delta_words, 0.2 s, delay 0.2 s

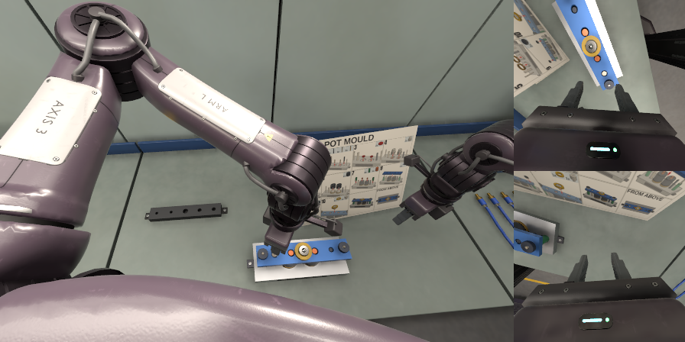R 405 550 243, 0 100 0, 88 0 47, 44. L 58 519 173, 1 100 0, -44 0 -90, 60. Base. Camera 1582, 0 81 58, 100 0 0

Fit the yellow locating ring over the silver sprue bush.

R right 0 L left 59 up 43 away 4 tipleft 1
